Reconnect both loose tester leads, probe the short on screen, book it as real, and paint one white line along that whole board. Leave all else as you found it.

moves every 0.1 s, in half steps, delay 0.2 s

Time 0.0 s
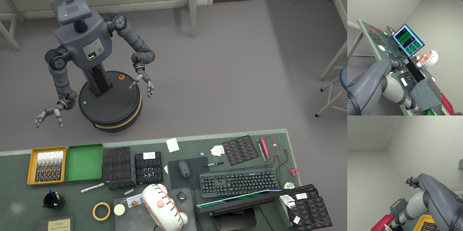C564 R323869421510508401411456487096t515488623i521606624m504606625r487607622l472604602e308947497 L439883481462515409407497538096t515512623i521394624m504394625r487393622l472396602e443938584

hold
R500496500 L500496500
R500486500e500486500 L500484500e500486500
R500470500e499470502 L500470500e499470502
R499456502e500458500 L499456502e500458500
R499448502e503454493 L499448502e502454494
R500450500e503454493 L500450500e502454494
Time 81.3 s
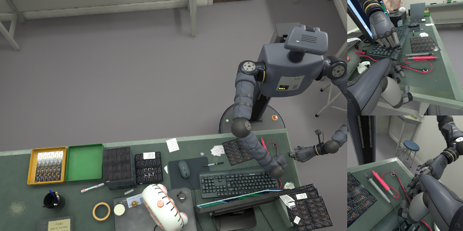C564 R628927386485597521582500557009t517529606i517565608m506543575r490540566l478539559e569834399 L661934403467586540584507554010t518471606i518435608m506456574r490460566l478461560e755889450

L496498502 B493500440
R496500502 B491500432
L497500500 B491501431
B492500434
B493500441
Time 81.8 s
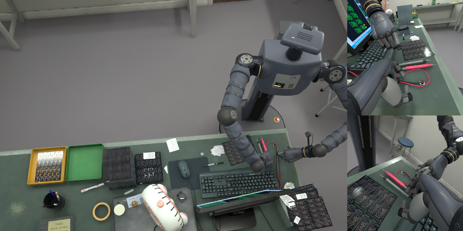C564 R607927394489597524591500541009t517529606i517565608m506543575r490540566l478539559e551834417 L643934405475586545592507538010t518471606i518435608m506456574r490460566l478461560e744889434

B494500452
B496500466
L503500500 B498500484
R504500498 L504500498
L504500498
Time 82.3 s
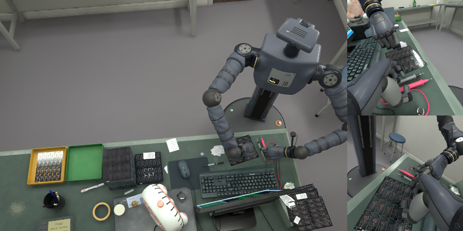C564 R587927407494597525597500522009t517529606i517565608m506543575r490540566l478539559e537834440 L624934410485586549598507519010t518471606i518435608m506456574r490460566l478461560e729889418

hold
hold
hold
L500514500
L503530500
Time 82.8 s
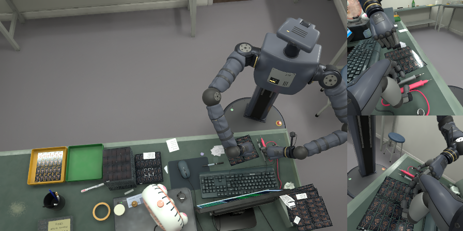C564 R587927407494597525598500522009t517529606i517565608m506543575r490540566l478539559e537834441 L624934410485586549598507518010t518471606i518435608m506456574r490460566l478461560e729889418

L503538500
L503536500500498500500
L502532501
L499524502
L500512500
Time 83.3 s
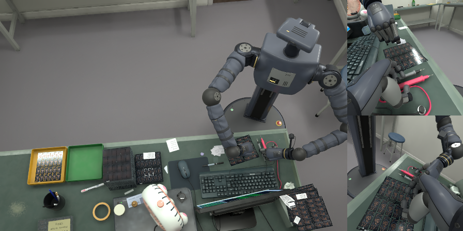C564 R587927407494597525598500522009t517529606i517565608m506543575r490540566l478539559e537834441 L625941410484585550598507519010t518471606i518435608m506456574r490460566l478461560e728891419

Li499499501
L502510501
hold
Lt500496500i499503501
Lt500495500i500504501
hold
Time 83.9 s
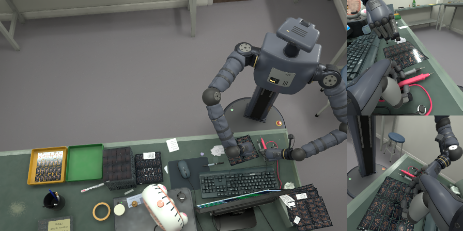C564 R587927407494597525598500522009t517529606i517565608m506543575r490540566l478539559e537834441 L624943410483586549598508519010t518471606i518436607m506456574r490460566l478461560e728892420

Lt500497500i500504501
Lt500498500i500504501
Lt500498500i500504501
Lt500502499i500499500
Lt500499498i500502499m500500499r500499499l501500499
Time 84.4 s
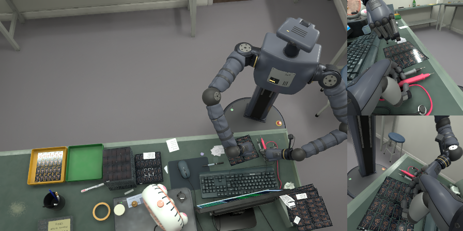C564 R587927407494597525598500522009t517529606i517565608m506543575r490540566l478539559e537834441 L624943410483586549598508519002t518466607i518441607m506456574r490460566l478461560e728892420

Lt500496497i500504498m500500497r500500497l501500497
Lt501493497i501507497
Lm500500497r500500497
Lm500500497r500500497l501500497
Lm500500497
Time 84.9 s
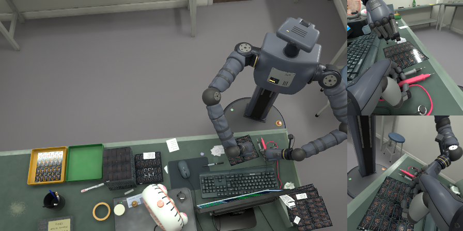C564 R587927407494597525598500522009t517529606i517565608m506543575r490540566l478539559e537834441 L624943410483586549598508519002t518466606i518442607m506456573r490460564l479461558e728892420

Lm500500497r500500497
Lm500500497r500499497l500500498
hold
L503508503m500500497r500499497l500500498
L503500503
L503488503m500500497r500499498l500499498
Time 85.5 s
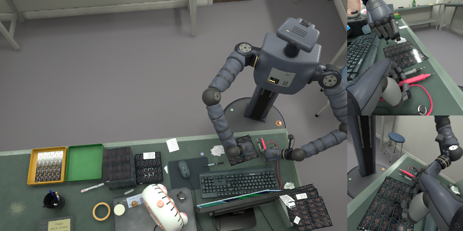C564 R587927407494597525598500522009t517529606i517565608m506543575r490540566l478539559e537834441 L624943410483586549598508519002t518466606i519442607m506456567r490459559l479461553e728892420

L502478501
L500474500t500496498i501504498m500499498
L500484500t500497498i501503499m500499500r499498500l500499500
Lm500499501r499499501l500499501
Lm500500502
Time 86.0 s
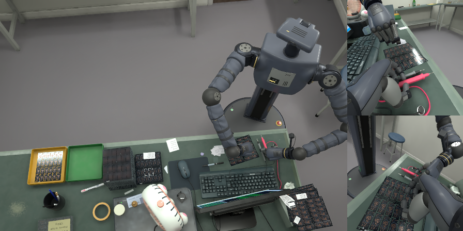C564 R587927407494597525598500522009t517529606i517565608m506543575r490540566l478539559e537834441 L625939410484586549598507519002t518466606i519442607m507456563r490459557l478460551e729891419

Li500503499r500500501
L502498501
L509486502
L517472504498502499500
L529452505497504497500
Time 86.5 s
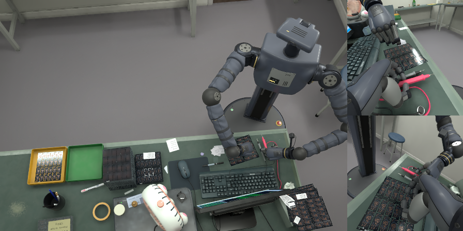C564 R587927407494597525598500522009t517529606i517565608m506543575r490540566l478539559e537834441 L625939410484586549598507519002t518466606i519442608m506456565r490458558l478459552e729891419

R503500500 L539434509498504496500
R516504500504500501500e509516492 L545422511498504496500m500500501r500500501l501501501
R534510499509500502500e520530485 L546416514498504496500i501504498l501500500
R559518496515500504500e536550478 L544412515498504496500t500496498i501505497m500500499r500500499
R578522496519498505500e551570472 L541410520498504496500t500495498i501506497l500499499
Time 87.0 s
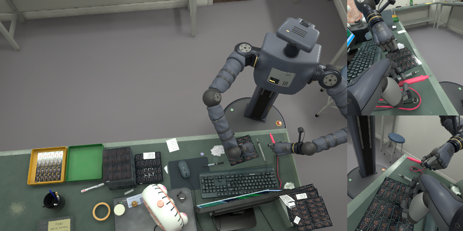C564 R589928407494596527598500522009t517529606i517565608m506543575r490540566l478539559e537836440 L635922412488587548599505516002t518466606i518442608m506456565r490458558l478459553e737882419

R583526495522498505500e563578473 L536410522498504496500i501506496m500500498r500499498
R581530496522500505500e575568473 L534412522500504497500t500494497i501507496l500500499
R572528496517500504500 L532414521500504497500l500500499
R562528499513500503500 L529424521498504496500t500492496i501507497m500499499r500500499
R547526499509500502500e551540495 L522442518500504497500
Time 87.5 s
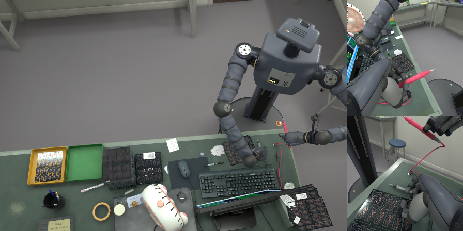C564 R609934406490589545597500523009t517529606i517565608m506543575r490540566l478539559e552852434 L645898417493589546599502513002t518466607i519443607m507456564r490457557l478458552e747868419

R534522499504500501500e537538499 L512460510
R518512499e517522501 L505480504501502498500t501493497i501506497
R506504499500500500500 L502494501t501496498i501504498
Lm500501501r500500501l501500501
Lm500501502
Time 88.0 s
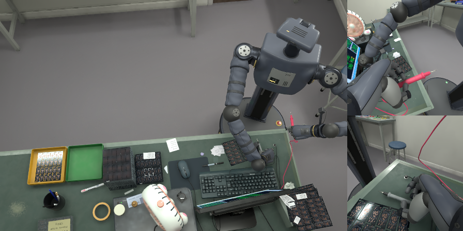C564 R619939406488586550597500523009t517529606i517565608m506543575r490540566l478539559e565862431 L650887420495589545599500510003t517466607i518443608m506455563r490457556l478458551e751861420

Lr500501502l501501502
Li500503498m500500502
hold
hold
hold
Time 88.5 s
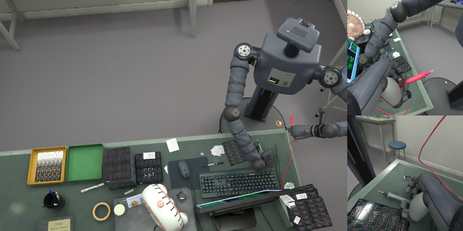C564 R619939406488586550597500523009t517529606i517565608m506543575r490540566l478539559e565862432 L650887420496589545599500510002t517466607i518443608m506456565r490458558l479459553e751861420

hold
hold
hold
hold
hold
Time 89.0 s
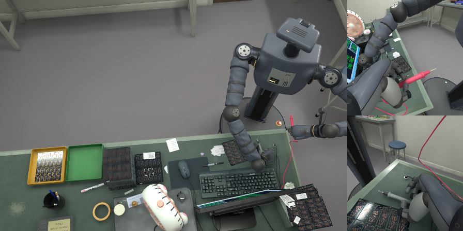C564 R619939406488586550597500523009t517529606i517565608m506543575r490540566l478539559e565862432 L650887420496589545599500510002t517466607i518443608m507455565r490458558l479459553e751861420

hold
R500510500
R502522501
R502526501e512528507
R500522500e509528508
